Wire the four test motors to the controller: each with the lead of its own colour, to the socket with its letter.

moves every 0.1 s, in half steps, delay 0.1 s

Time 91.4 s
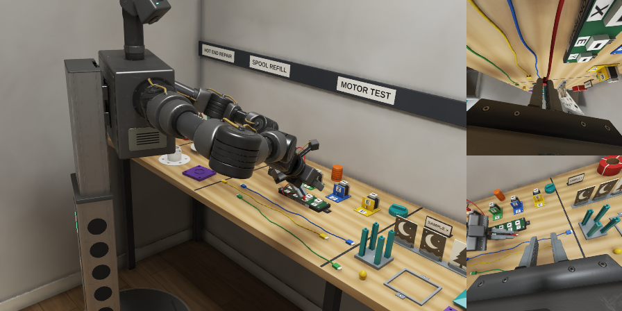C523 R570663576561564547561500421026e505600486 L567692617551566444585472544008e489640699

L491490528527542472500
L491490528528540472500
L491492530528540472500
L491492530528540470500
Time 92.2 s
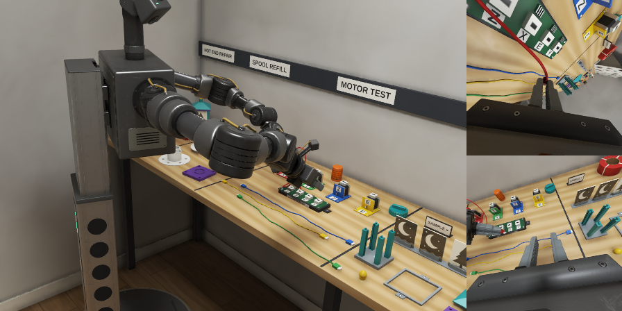C523 R570663576561564547561500421026e505600486 L564689629545568443571434477008e491626712

L494494534528540470500
L494494534528540470500
L494496532528540470500
L496496531527540472500
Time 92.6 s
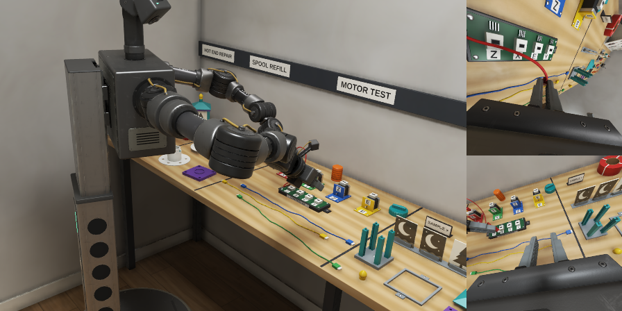C523 R570663576561564547561500421026e505600486 L563688635544570444545429446008e491619716

L498496532527540472500
L498496532528540470500
L496496531528540470500
L496496533528540472500
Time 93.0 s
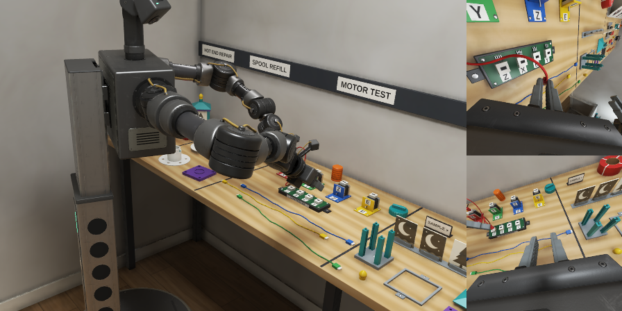C523 R570663576561564547561500421026e505600486 L562687642543572446511436424008e491613720

L498496532527540472500
L497498530527540472500e500464506
L497500530528540470500
L499504530528540470500
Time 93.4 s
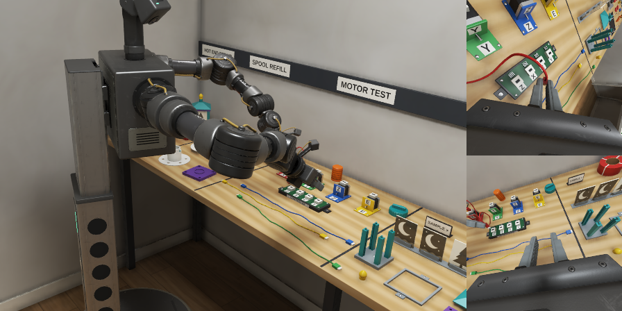C523 R570663576561564547561500421026e505600486 L562686648543574448477453415008e491606722

L501510527526540470500
L501516521527540472500
L501522516528540472500
L506530506525536473500e503518491
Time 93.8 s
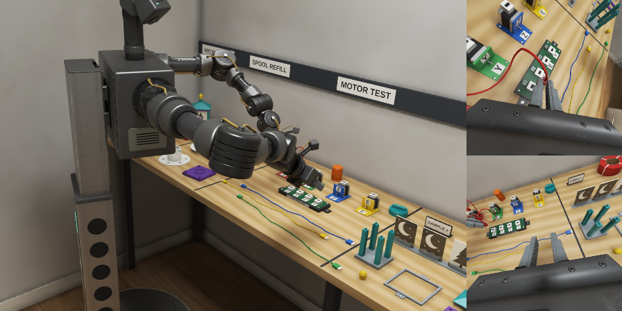C523 R570663576561564547561500421026e505601486 L562689653544575450445478419008e491602722

L510534499520530477500e503536491
L509530495514520485500e501536491
L507520496509512491500e501522491
L505512496506508494500e502516493
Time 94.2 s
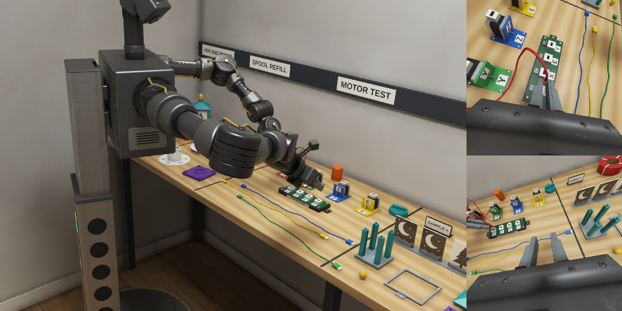C523 R570663576561564547561500421026e505600486 L564695653545575452429497430008e492607720

L503506497e501508496
L499502498501502497500e501500497
hold
hold
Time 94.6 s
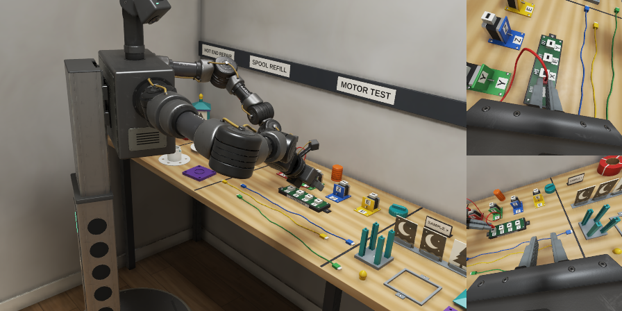C523 R570663576561564547561500421026e505600486 L564696653545575452427500432008e492609719

hold
hold
L508500493
L514500485
L518502479
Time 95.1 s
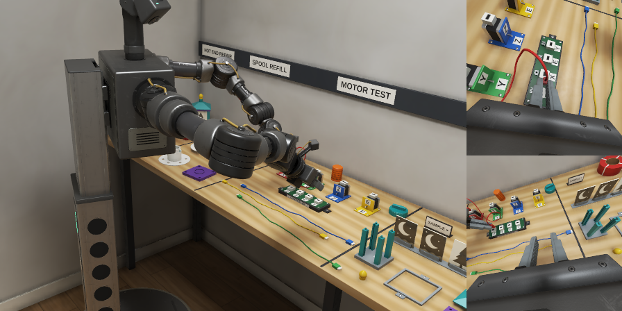C523 R570663576561564547561500421026e505600486 L565696652545575452427500432008e492609718

L519502481
L514504485
L509506491
L503510497
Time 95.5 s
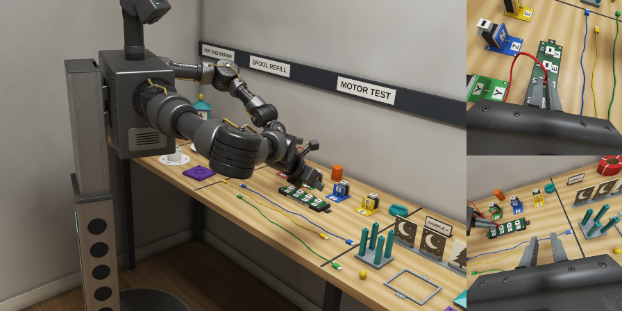C523 R570663576561564547561500421026e505600486 L568697648545575452427500432008e494610713

L500510500
L500510500
L500510500
L497512503
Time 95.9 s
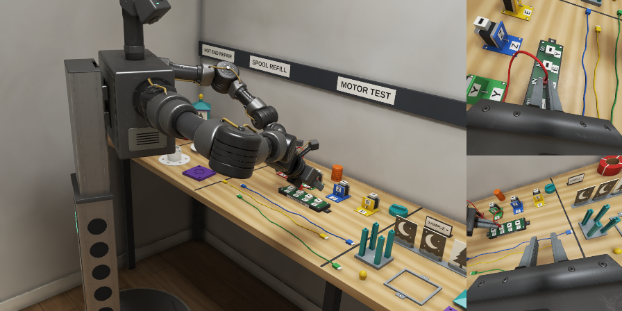C523 R570663576561564547561500421026e505600486 L569699648546575452427501432008e494612712

L496514508
L496516512
L496516514
L494518506
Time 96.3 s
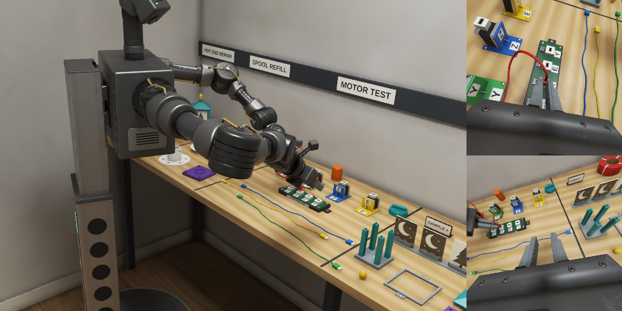C523 R570663575561564547561500421026e505600486 L569699648546573450427500432008e494613713

L491522499
L493528498
L496532499
hold
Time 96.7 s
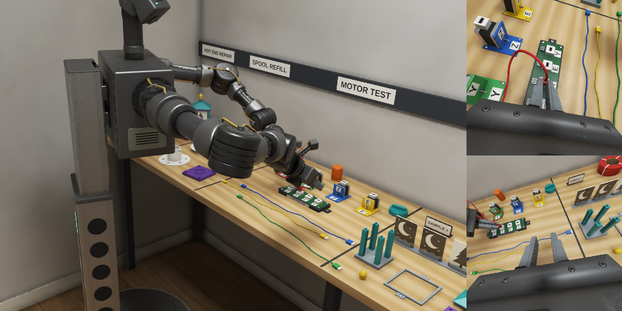C523 R570662576561564547561500421026e505600487 L569700648547573451427501431008e494614713

hold
hold
hold
L498512501
L501500502
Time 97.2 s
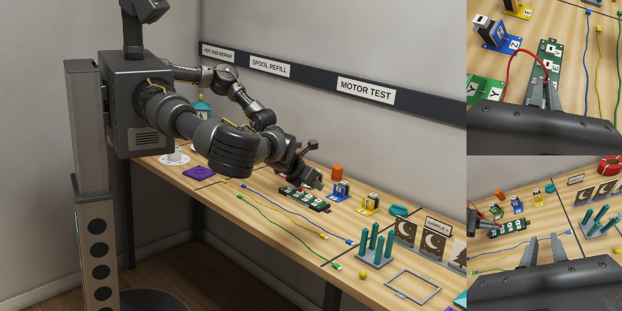C523 R570662576561564547561500421026e505600487 L569700648547573451427501431008e493615713

L501498502
hold
hold
L500498500500500500510
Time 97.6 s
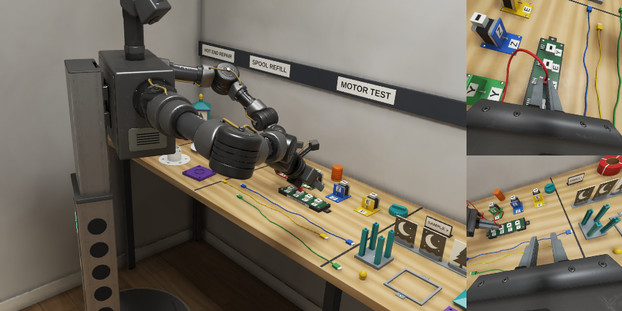C523 R570663576561564547561500421026e505601486 L569700648545575452427500432008e494613712

hold
hold
L498498501
R499502503501502502500 L497496503
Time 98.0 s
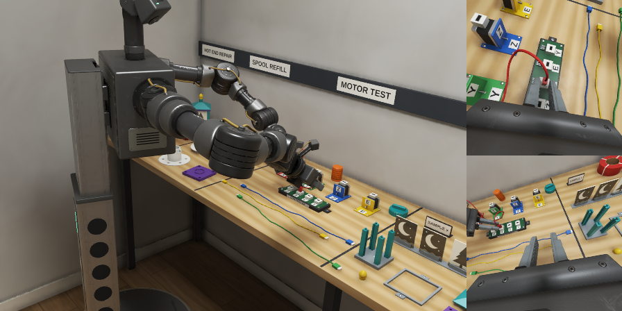C523 R570663576561564547561500421026e505600486 L569700648545575452427500432018e494613712

R492506515501506510500 L489480512500498500500
R483512531503512522500e547476533 L479462524
R474516549503520533500e570460557 L468442542499494498500
R465520560503526541497e590448580 L456432559499490498500
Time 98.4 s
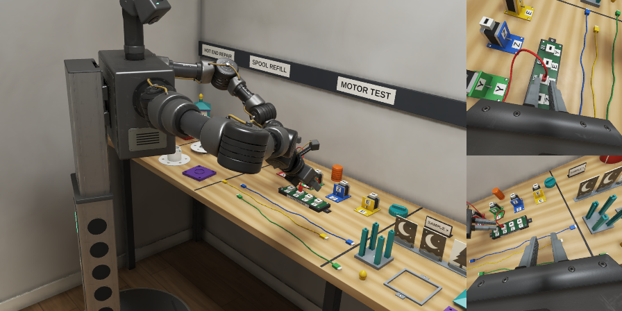C523 R568665579556570544556507417026e509599489 L566695651546575453428501431018e493610716

R460522568503528547500e589446590 L446434579497480497500
R458522569504530549500 L441442594497472497500
R456522570504530549500 L435452602499468496500
R454522570504530549500 L436456604499468496500e436462591
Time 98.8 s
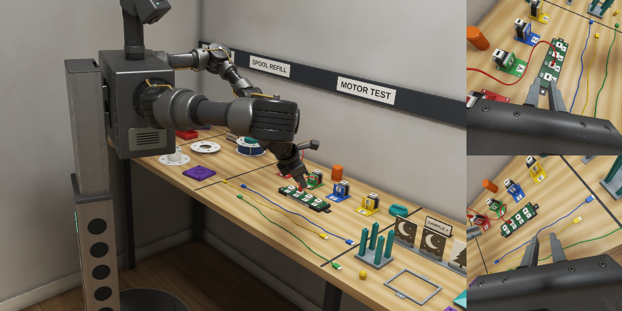C523 R560669593539584537534524409023e527589507 L555682667555573460440501420018e485598734

R453524573504530551500 L435458608498468494500e427462590
R453524575504530551500 L433462609498468494500e424468582
R453522579506530549500 L432466611499468496500
R453520581506530549500 L431470609497470497500e405500582
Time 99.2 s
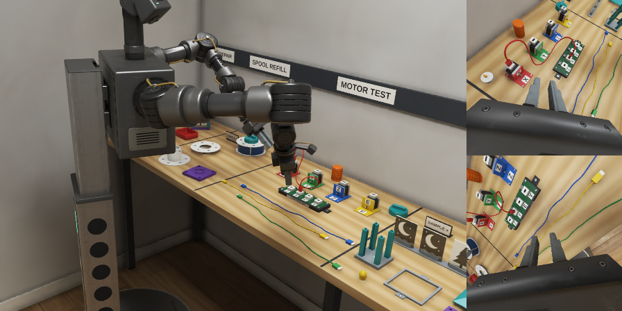C523 R550674608515593534503533406023e538584526 L541673689565570472459502409018e471590753

R451522582506530549500 L434474611499472496500e393510582
R450520584506528549500 L432478611499474496500e389508573
R449520587506528549500 L432480611499474496500e387498561
R449520589506530549500 L430484612499476496500e374516559
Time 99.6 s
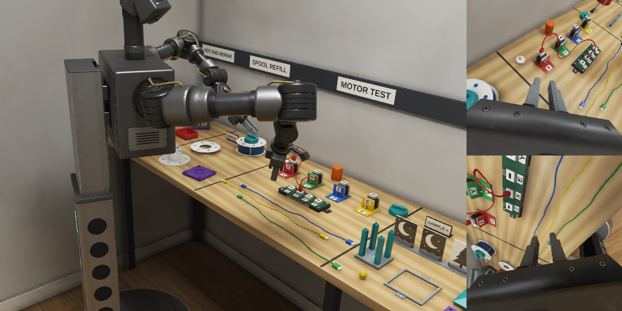C523 R540678625490593536472532410023e544587542 L527668712572568485478502402018e449590769

R449520593506530549500 L430488612499476498500e363528552
R448520596506530549500 L428490613499478498500e360524541
R448524596506528549500 L427492611499478496500e364518529
R449526593507528546500 L429492610499478496500
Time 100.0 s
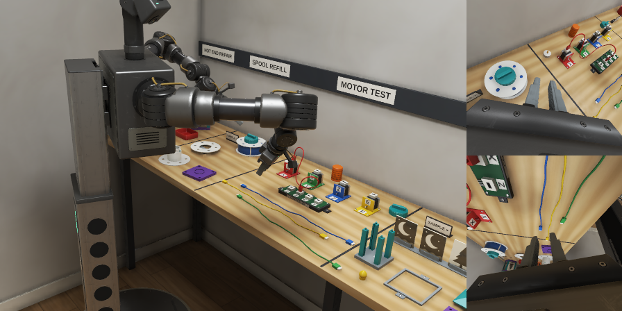C523 R529683644467584544444520419023e547598555 L512665735575566496494501400018e422594779

R455534580505524540500 L432490605499480498500
R459542566504520532500 L433492602499482498500
R468544549504516524500 L442492587499484498500
R475542534504512518500 L455496568499486498500
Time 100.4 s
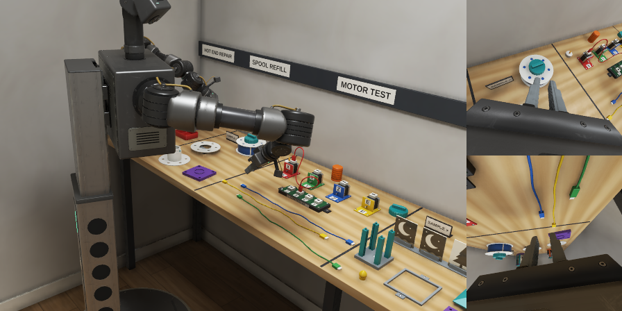C523 R520690660453572552429505430023e547613565 L498664756576565506508500400018e394598781

R485532520501506510500 L477496537
R493520511502504506500
R497512505
R499508503
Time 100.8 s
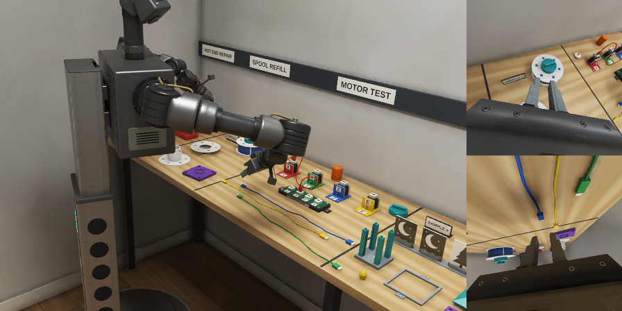C523 R517696664451567555425500433023e546621568 L493663763576564510513500401018e384600779

R498502501500500500500 L499500498
R498500501
hold
hold
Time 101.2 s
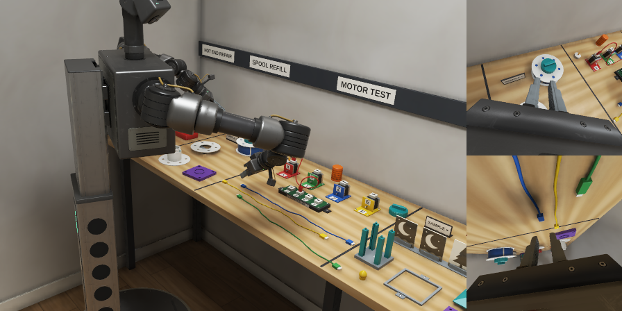C523 R517696665451567555425500433023e546623568 L493663762576564510513500401018e384600779

hold
R498514501
R496528501e496514508
R496540501500502500500e496520512
R498542501
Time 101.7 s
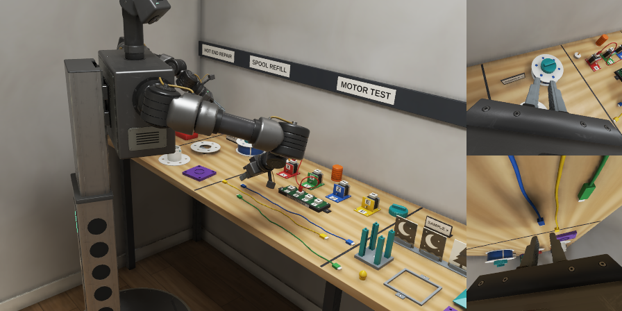C523 R516700665451567555425500433023e545624569 L493663762576564510513500401018e384600779

R497536499
R500526500
R500518500
R500512500
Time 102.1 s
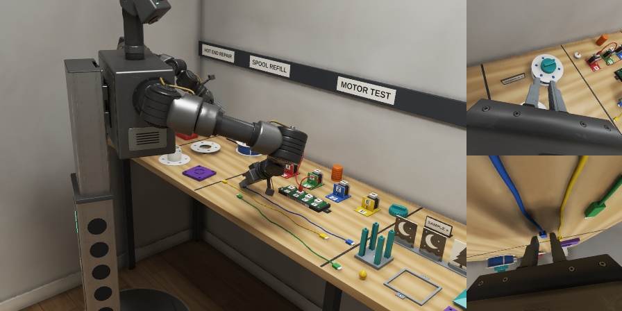C523 R516707665451567556425500434023e544628571 L493663762576564510513500401018e384600779

R500506500
hold
R500502500500500500477
hold
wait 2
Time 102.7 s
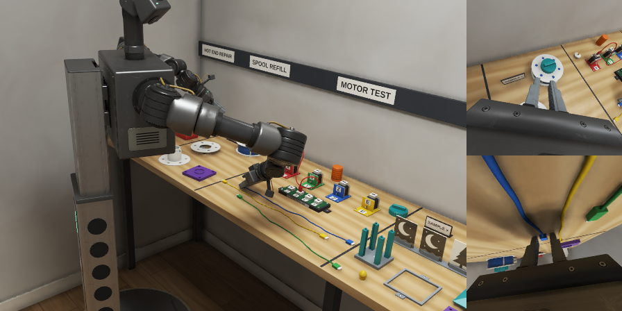C523 R516708665451567556425500434022e544629571 L493663762576564510513500401018e384600779

hold
hold
R500500500
R500486500
R500468500
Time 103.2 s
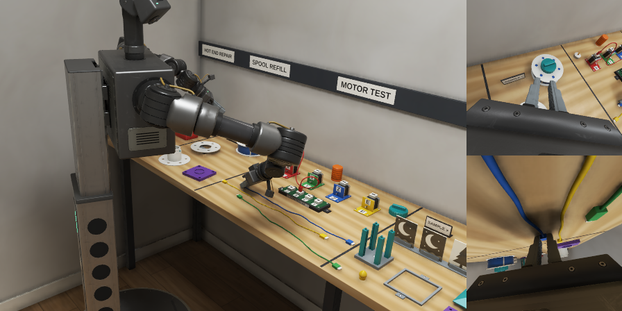C523 R516708665451567556425500434012e544629571 L493663762576564510513500401018e384600779

R500456500
R497456499
R500470500
hold
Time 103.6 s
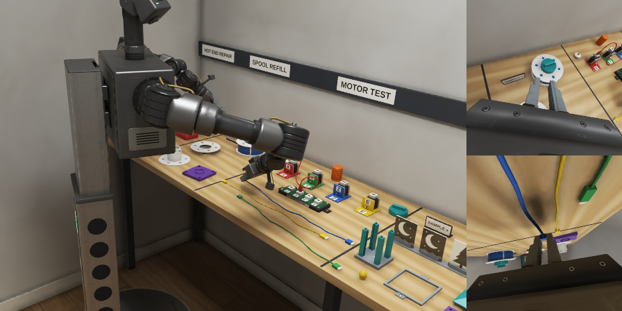C523 R516699665451567556425500434012e545625569 L493663762576564510513500401018e384600779

hold
hold
hold
R506484494499492490500
R513466487499484479500
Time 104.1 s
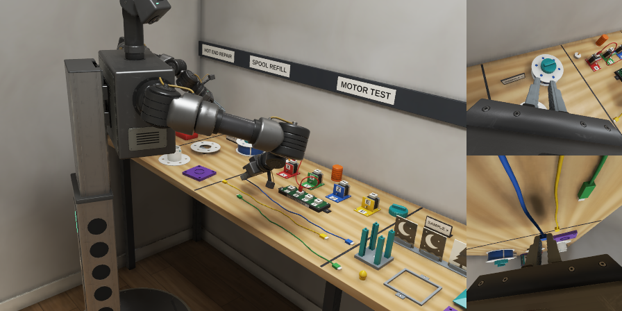C523 R516699665451567556425500434012e545624569 L493663762576564510513500401018e384600779

R519454481497478467500
R523456475497472459500e513416513
R529458473496468455500e510412518
R533462472496466455500e506414517
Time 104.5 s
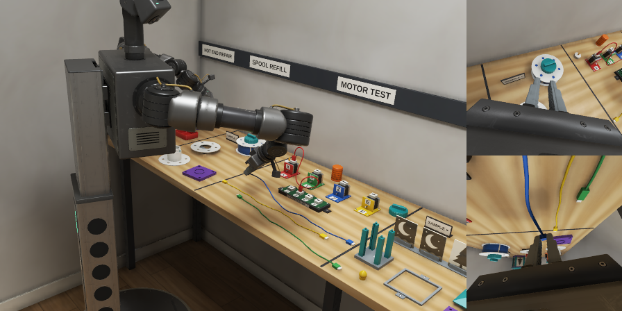C523 R520691661459577549436514424012e547612570 L493663762576564510513500401018e384600779

R537464471495466453500
R539466470497468453500
R538470468497468453500
R540470470497466453500
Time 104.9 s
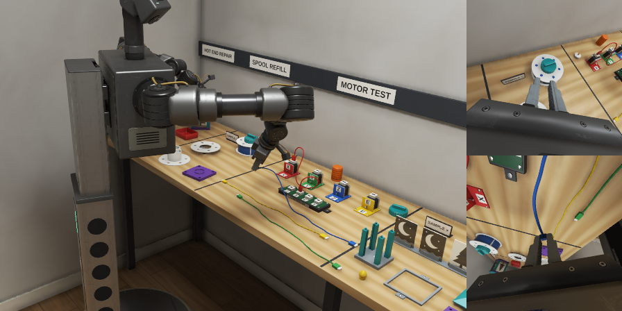C523 R527684656476589539463529411012e548595572 L493663763576564510513500401018e384600779

R543472471496466455500
R547478470496468455500
R549486471497468453500
R550496473497468453500e495472497
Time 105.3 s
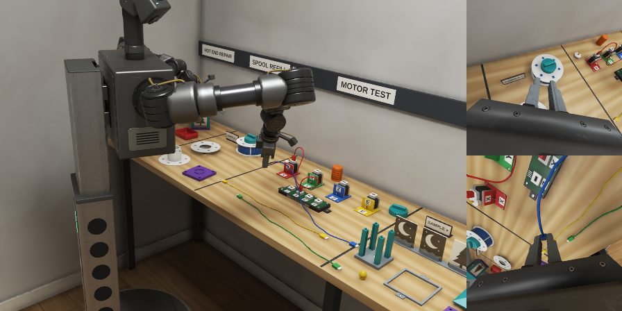C523 R536678650498594534496533406012e547584572 L493663762576564510513500401018e384600779

R548510480497466453500
R544522487497466453500
R539534497497468453500
R535540505497468453500
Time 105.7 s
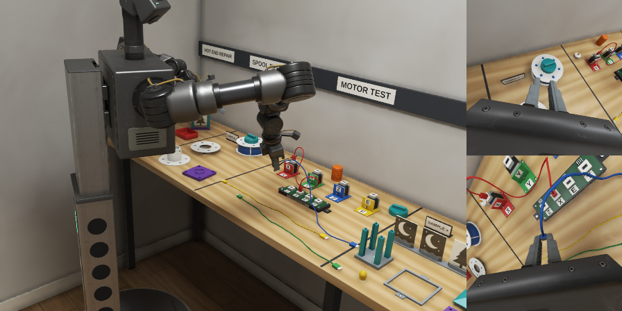C523 R546680645521592534529527408012e546582572 L493663762576564510513500401018e384600779

R531546511497468453500e507562508
R528546514497468454500e508576499
R527546518500472462500
R525542519501480470500e503568491
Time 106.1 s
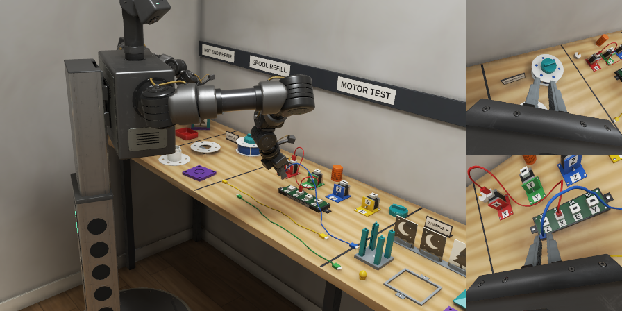C523 R552689647542582540556511418012e547593574 L493663763576564510513500401018e384601779

R519534513500488481500e502558487
R511520509501492489500e499540485
R506512504500496494500e499524492
R503506503e499512498
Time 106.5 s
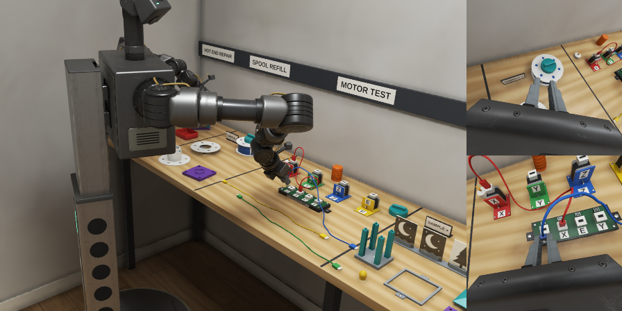C523 R557696650549575544565502424012e548605572 L493663762576565510513500401018e384601779

hold
hold
R500500500
hold
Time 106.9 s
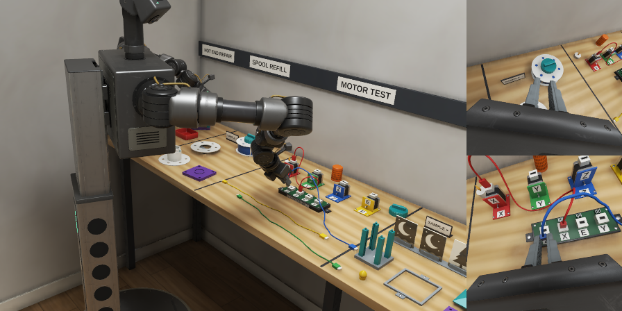C523 R557696651550574544566500425012e548606572 L493663762576564510513500401018e384600779

hold
R508500506
R515500512
R518502515
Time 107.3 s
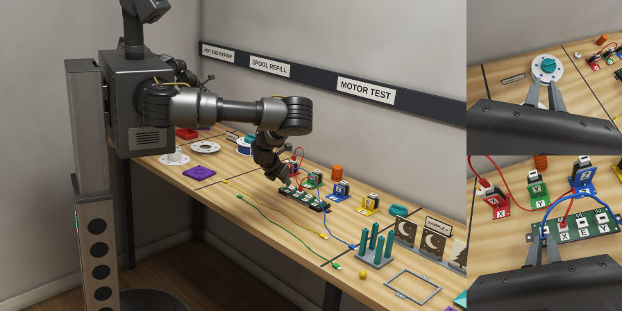C523 R558696651550574544566501425012e548606572 L493663762576564510513500401018e384600779

R518502515
R514504510
R509506508
R503510503
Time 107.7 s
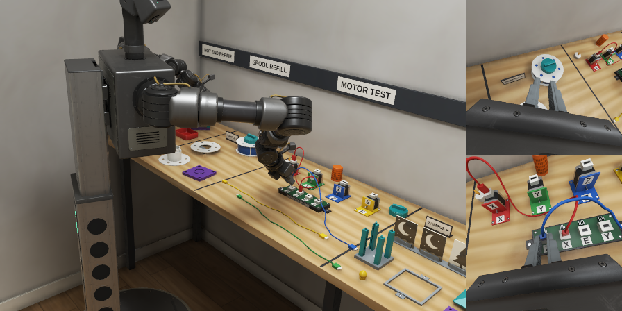C523 R561697654550574544566501425012e548607574 L493663762576564510513500401018e384600779

R501510502
R500510500
R499510498 L500500500
R497510497
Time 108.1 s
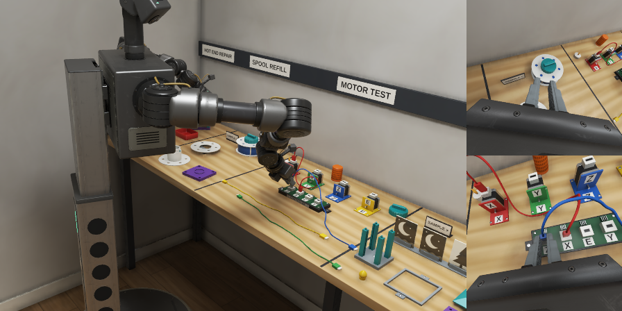C523 R562699654550574544566501425012e547608574 L493663762576564510513500401018e384600779

R495512497
R490514501
R487516504
R497516497
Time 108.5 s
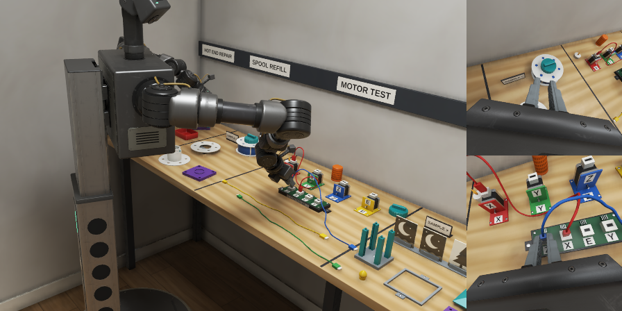C523 R561699654552573545565500424012e547609574 L493663762576564510513500401018e384600779

R505518490497496505500
R504526492
R497526499
R496522499
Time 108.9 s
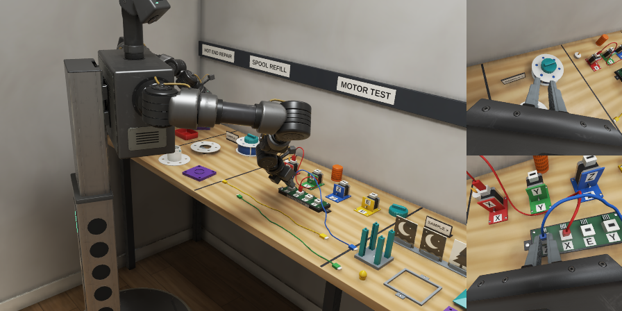C523 R562701654550573546567501425012e547610573 L493663763576564510513500401018e384600779

hold
hold
hold
hold
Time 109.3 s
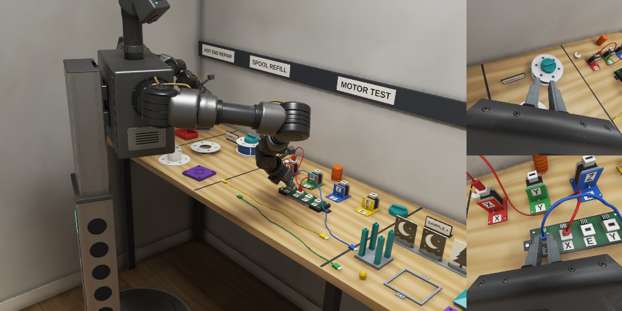C523 R562701654552572545566500425012e547611574 L493663762576564510513500401018e384600779

R497510499
R500500500
R500498500
hold
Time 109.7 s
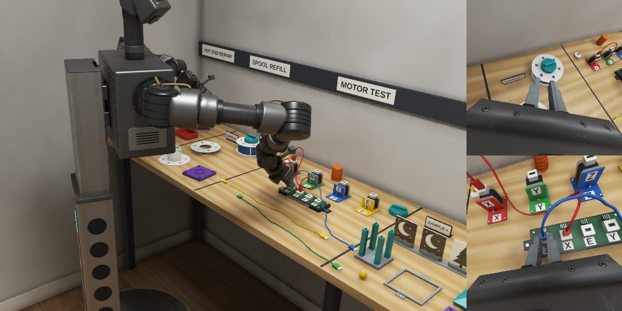C523 R562701654550574545566500425012e547610574 L493663763576565510513500401018e384600779

hold
hold
hold
R498498501500500500510
hold
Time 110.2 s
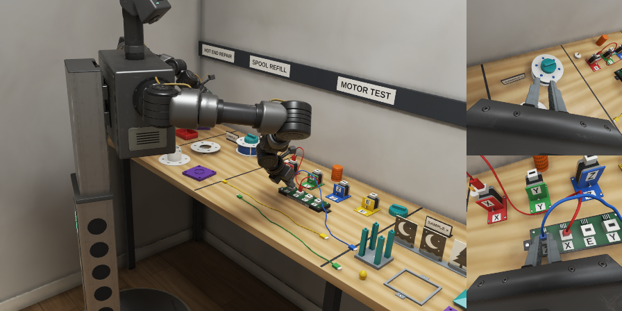C523 R562701654550574544566500425012e547610574 L493663763576564510513500401018e384600779

hold
R499498498
R496490493 L505500496496496499500
R487476485e503478491 L515502489485488501500
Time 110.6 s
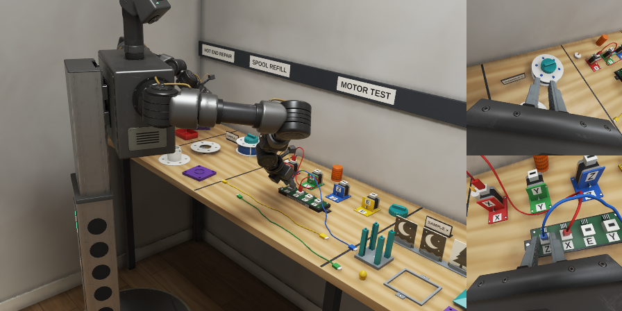C523 R561700654550574544566500425022e547610574 L493663762576564510513500401018e384600779

R475456475e505462484 L527504478475478502500
R468438462502502499500e502450474 L535504472467470503500
R475428445501502497500 L542504467459466503503
R492430427503502497500 L545504464457464504500
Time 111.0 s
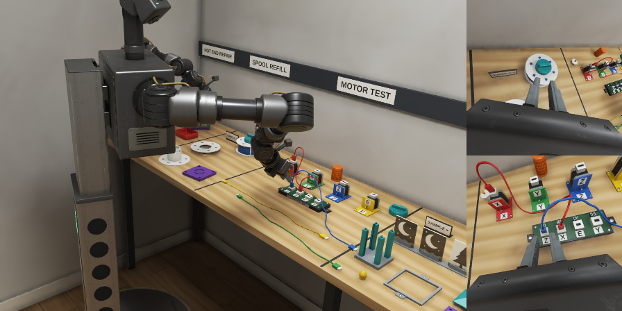C523 R556690648551574545566501425022e548603570 L499664758574567509529481406018e393598781

R509434408503502495500 L547506463457462504500e586474499
R519440399503504495500 L546506461457462504500e583478496
R523444393504504494500 L546504461454462503500e573478492
R525450392505504496500 L544506462454462503500
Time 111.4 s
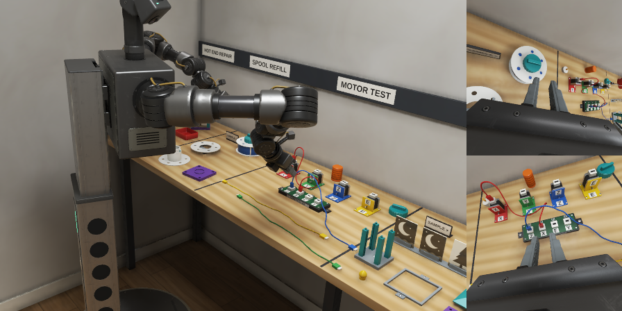C523 R558677630554571545564500424022e547593551 L509665751570571507552456427021e409594781

R525458391503504497500 L546506461454462503503
R525462391503502495500 L546504461455462504500
R526468388503502495500e414510356 L548506461455462504500
R525472386504502494500e407512367 L548504461456462502500
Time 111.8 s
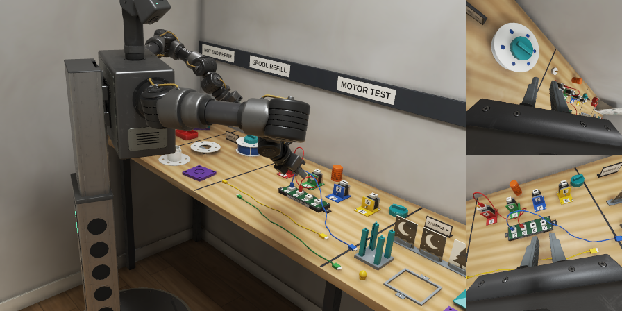C523 R563668607557568546563500422022e536593520 L518666743567574502569439461024e424591778

R521478387e401522379 L548506461456462502500
R521482392503502497500e400528396 L548504461456464502500
R519486405503504497500 L550504460454464503500
R516490423 L552504459454462503500
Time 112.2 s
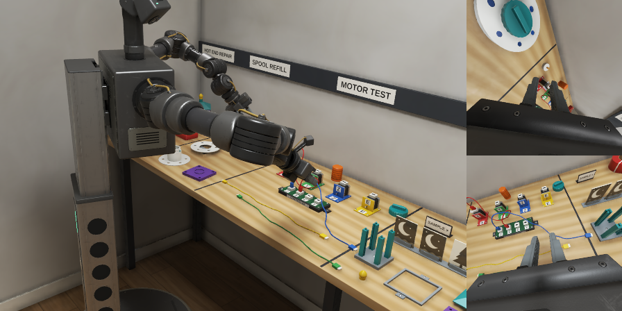C523 R568664585559565547562500421022e516597495 L529667735566575496575434500024e436592775

R510494448501502497500 L552504459455462504500
R505498477 L552506459457464504500
L554504459456464502500
R501500502 L554506459456462502500e547520476
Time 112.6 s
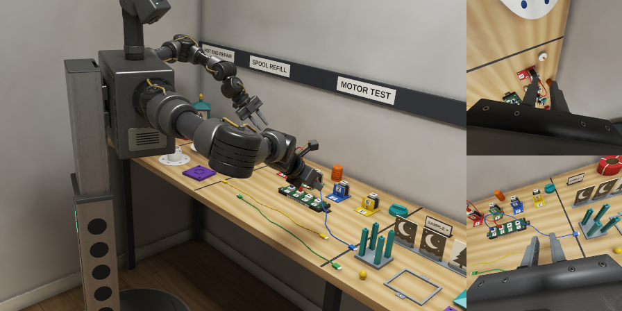C523 R570663576561564547561500421022e505600486 L539668726566574490571442540024e446595771

L554504459454462503500e544516475
L556502458454462503500e544520475
L555504456454462503500e540532474
L555504456457464504500
